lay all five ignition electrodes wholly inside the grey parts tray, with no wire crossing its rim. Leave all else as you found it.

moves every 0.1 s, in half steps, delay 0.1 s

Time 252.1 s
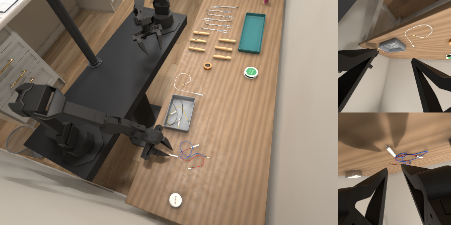C562 R483696300572562468540501592026 L466667420530565430591503542066

hold
hold
hold
hold
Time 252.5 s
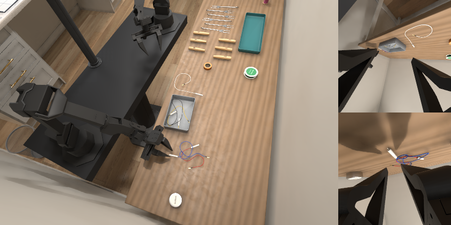C562 R483696300571562468540501592026 L466667420530565430591503542066

hold
hold
hold
hold
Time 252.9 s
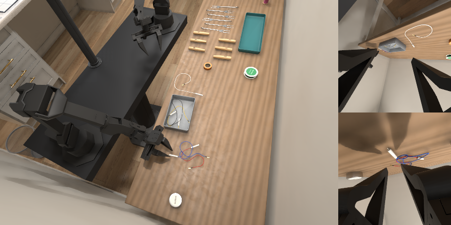C562 R483696300571562468540501592026 L466667420530565430591503542066

hold
hold
hold
hold
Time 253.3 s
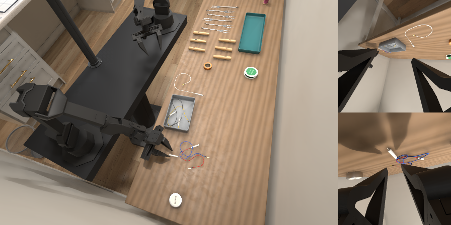C562 R483696300571562468540501592026 L466667420530565430591503542066

hold
hold
hold
hold
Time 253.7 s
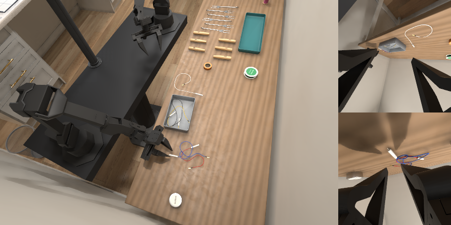C562 R483696300571562468540501592026 L466667420530565430591503542066

hold
hold
hold
R521506494499500496500
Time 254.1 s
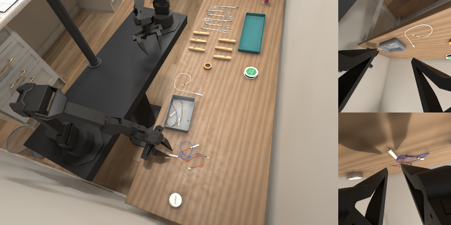C562 R483697300571562468540501592026 L466667420530565430591503542066

R537514491500500494500
R542518488498502493500
R538516487496500492500
R526516491
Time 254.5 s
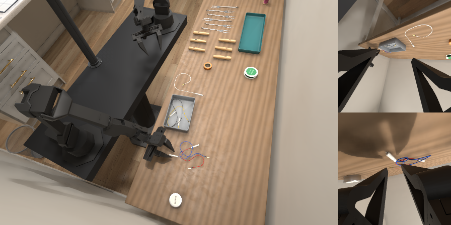C562 R486700299572562468541500591026 L466667420530565430591503542066

R516514495497500495500
R510506495
R509500497
hold
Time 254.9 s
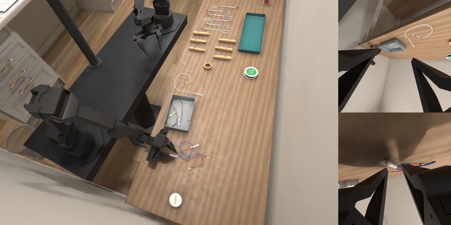C562 R488704299572561468540500591026 L466667420530565430591503542066

hold
hold
hold
hold
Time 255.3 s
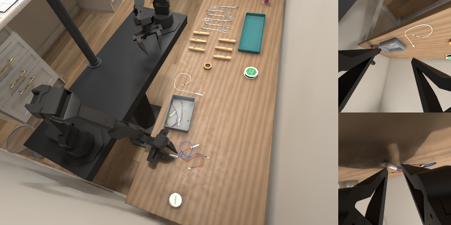C562 R488704299573561468540500591026 L466667420530565430591503542066

hold
hold
R509492497
R511494497
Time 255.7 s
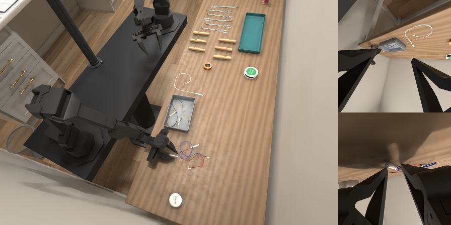C562 R488704299573561468540500591026 L466667420530565430591503542066

hold
hold
R509494497
hold
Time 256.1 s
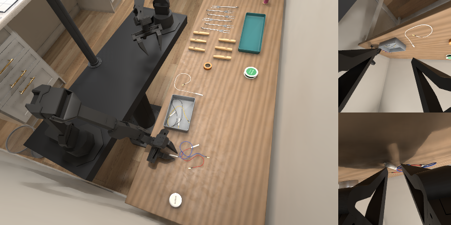C562 R488704299573561468541500591026 L466667420530565430591503542066

hold
R509494497499500496474
hold
hold
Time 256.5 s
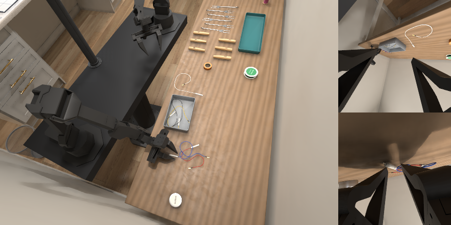C562 R488704299573560468540500592006 L466667420530565430591503542066

hold
hold
hold
R509472499498500493500
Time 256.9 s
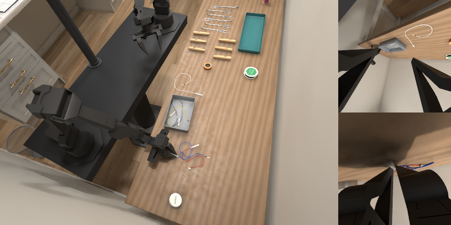C562 R488704299573560468540500592005 L466667420530565430591503542066

R512450502495500488500
R516424503492500485500
R517396505490502480500
R518374508487502475500
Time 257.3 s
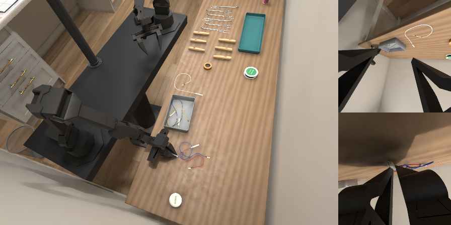C562 R488702299574559467540502592005 L466667420530565430591503542066

R520362509488504473500
R522354509488506473500
R524352510488506473500
R520350509488508473500
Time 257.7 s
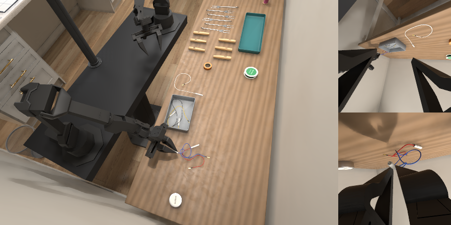C562 R490687300578550462541506591005 L466667420530565430591503542066

R515350507489508474500
R508344507491510476500
R503338509495510477500
R501336509496512480500
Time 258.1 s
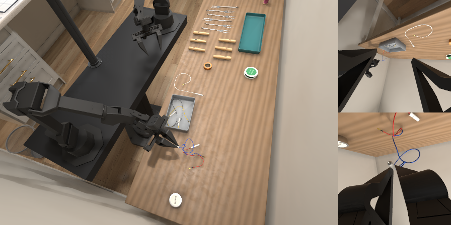C562 R492670301579541455545509589005 L466667420530565430591503542066

R500336506499512483500
R498336508503510484500
R495336509506510487500
R494336513508506488500
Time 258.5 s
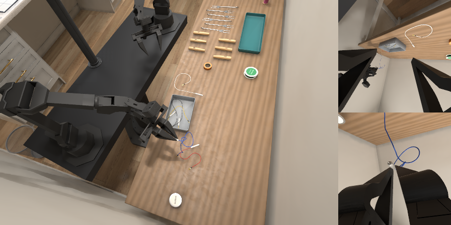C562 R492651302578538450550510586005 L466667420530565430591503542066

R492336512512504489500
R491338508514502490500
R487338502516500490500
R485340502518496491500
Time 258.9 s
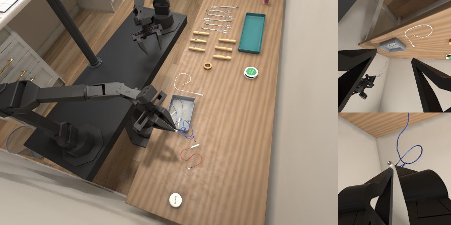C562 R493633304577540450552506585005 L466667420530565430591503542066

R485342502518492491500
R485356502516490490500
R485374502513490492500
R486398498509492490500
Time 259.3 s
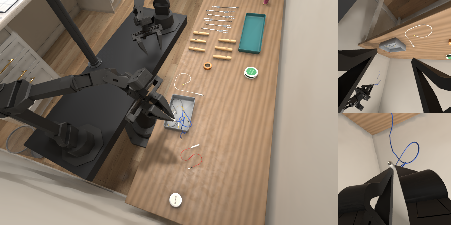C562 R493615305579544457548501588005 L466667420530565430591503542066

R487422496507494492500
hold
R489458496
R489464496
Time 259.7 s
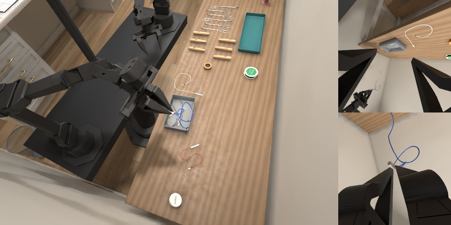C562 R492608305580545461545498589005 L466667420530565430591503542066

hold
hold
hold
hold
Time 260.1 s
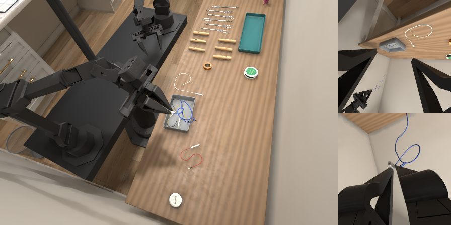C562 R492608305580545461545497589005 L466667420530565430591503542066

hold
hold
hold
hold
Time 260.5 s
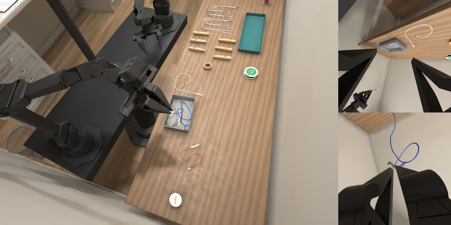C562 R492608305580545461545497589005 L466667420530565430591503542066

hold
hold
hold
hold
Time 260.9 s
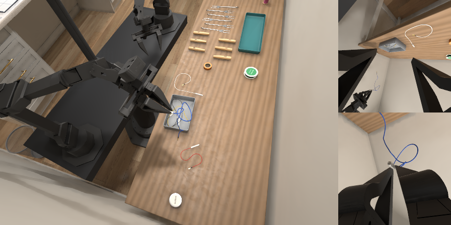C562 R492608305580545461545497589005 L466667420530565430591503542066

hold
hold
hold
hold
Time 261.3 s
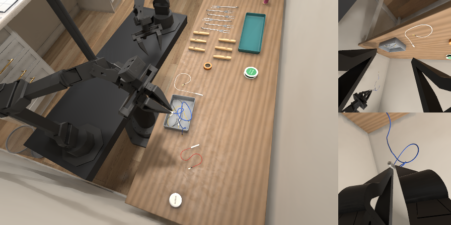C562 R492607305580545461545497589005 L466666420530565430591503542066

hold
hold
hold
hold
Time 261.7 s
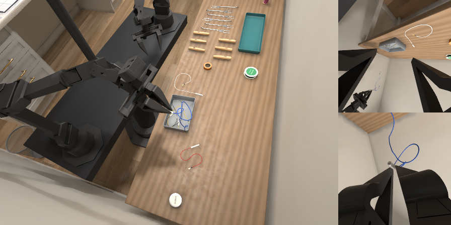C562 R492607305580545461545497589005 L466666420530565430591503542066

hold
hold
hold
R491478503499496496500
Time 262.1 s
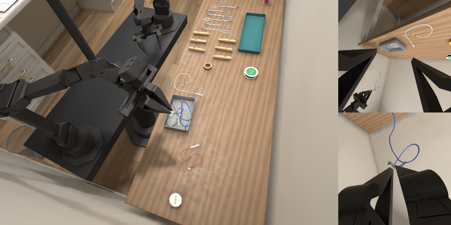C562 R492607305580545461545497589005 L466666420530565430591503542066

R491486514500490500500
R495502530499480504500
R496518547499470510500
R500538565497460518500
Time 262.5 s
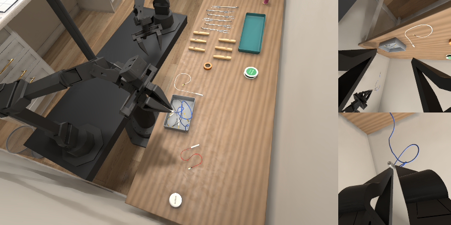C562 R493609307581548466539499592005 L466666420530565430591503542066

R503550583497450522500
R505560596497440522500
R509570605499432523500
R509578610500430519500
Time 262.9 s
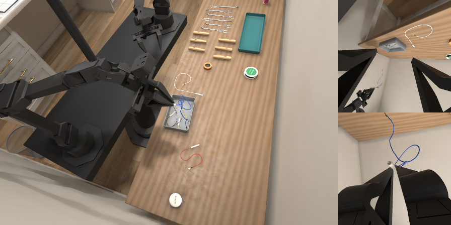C562 R493618319581558486513506599005 L466666420530565430591503542066

R507580611503430516500
R507578611505432512500
R508576614508432509500
R507576611509436505500
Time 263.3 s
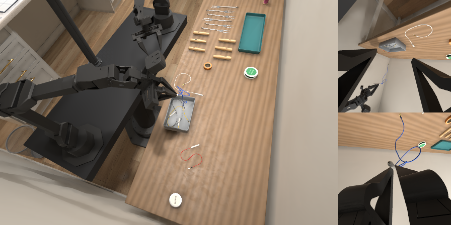C562 R495631336574565516473506596005 L466666420530565430591503542066

R506576609513440500500
R505572598513448498500
R503562585512458495500
R503546564509470497500
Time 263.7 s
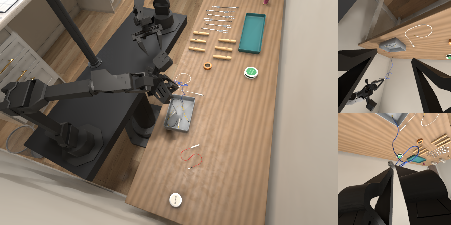C562 R496643352563565542443502582005 L466666420530565430591503542066

R503530545508482496500
R502514526507490498500
R500502513
R496486501503498497500
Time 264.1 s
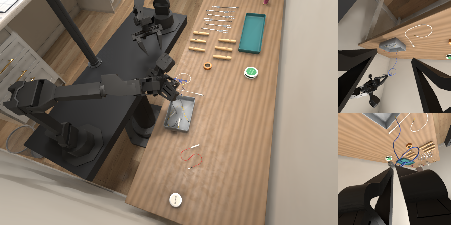C562 R496649359559563551434500575005 L466666420530565430591503542066

R487476489502500494500
R477478478502500492500
R467480466
R463482459501504490500
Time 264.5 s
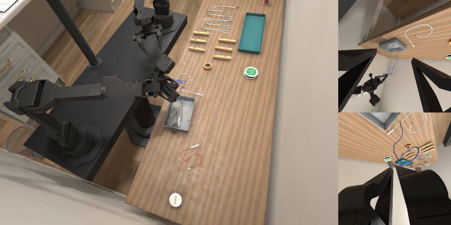C562 R495651358558563552434500575005 L466666420530565430591503542066

R461492456500506492500
R468506461499508496500
R474520471499508497500
R481544488497508503500
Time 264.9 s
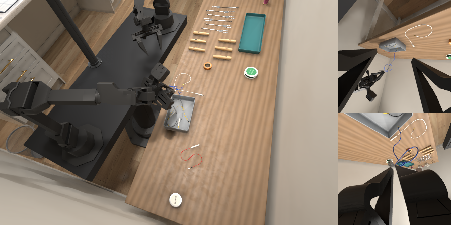C562 R490655352559563550435500576005 L466666420530565430591503542066

R486566504496508507500
R493574521493508508500
R499584531492508512500
R499592537489508513500
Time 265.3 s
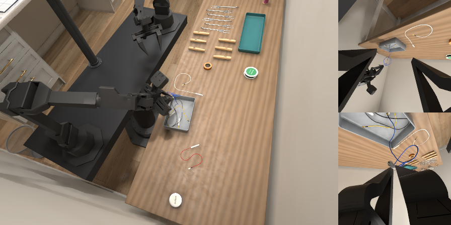C562 R488666352558567546439499579005 L466666420530565430591503542066

R501594538489506513500
R511590533488504513500
R526584525488502513500
R537580509487502515500
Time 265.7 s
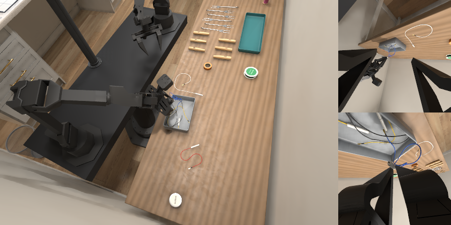C562 R488681357553575540442499581005 L466666420530565430591503542066

R547572496488500513500
R547568485488498511500
R541562482488496511500
R534548479
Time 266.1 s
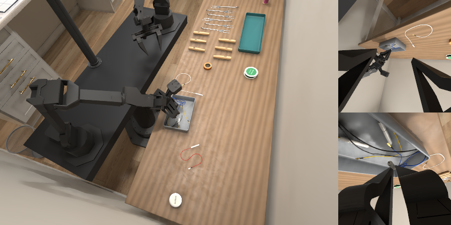C562 R493694357546582534441499581005 L466666420530565430591503542066

R526532483494498505500
hold
R514500494
hold
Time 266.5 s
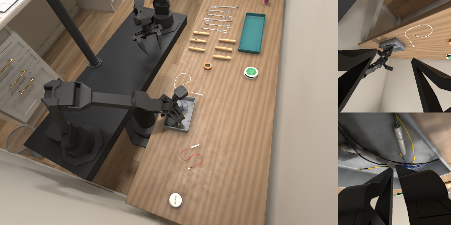C562 R496701354542585532441499580005 L466666420530565430591503542066

hold
hold
hold
hold
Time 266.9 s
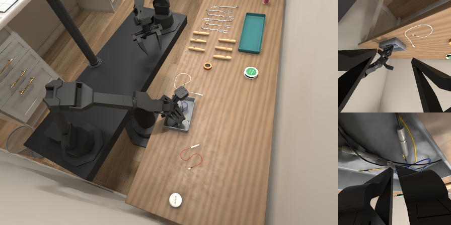C562 R496702354542585532440499580005 L466666420530565430591503542066

hold
hold
hold
R508478502502500494500
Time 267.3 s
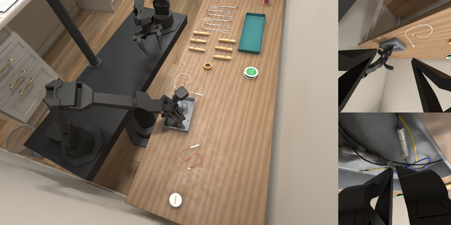C562 R496702354542585532440499580005 L466666420530565430591503542066

hold
hold
hold
R506478500501500496521
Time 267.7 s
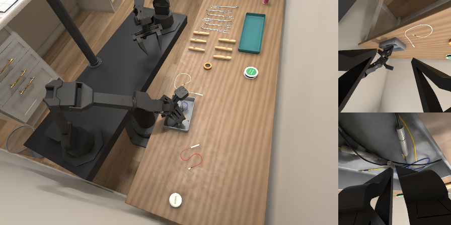C562 R496701354542585532440499580005 L466666420530565430591503542066

hold
hold
hold
hold
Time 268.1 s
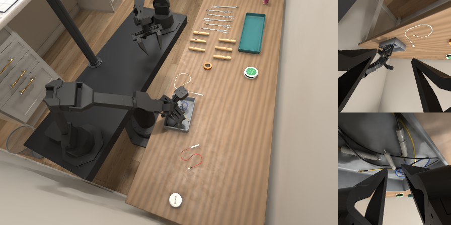C562 R496702354541585532440499580026 L466666420530565430591503542066

R510468501500502494500
R513454504500502492500
R516428509503500490500
R518396516504498487500
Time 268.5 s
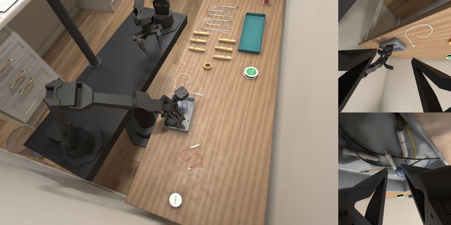C562 R496701354541586531441499581026 L466666420530565430591503542066

R519370521502500486500
R520358523502502486500
R522374530499510489500
R527402534496516492500
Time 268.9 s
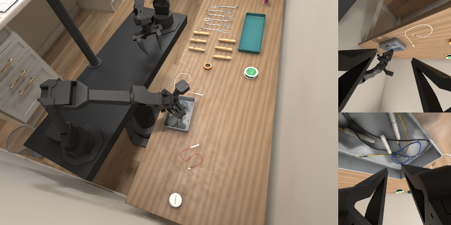C562 R497690357542585531443499582026 L466666420530565430591503542066

R533432542491528495500
R539454548489538494500
R546476554488548490500
R551492558488554486500
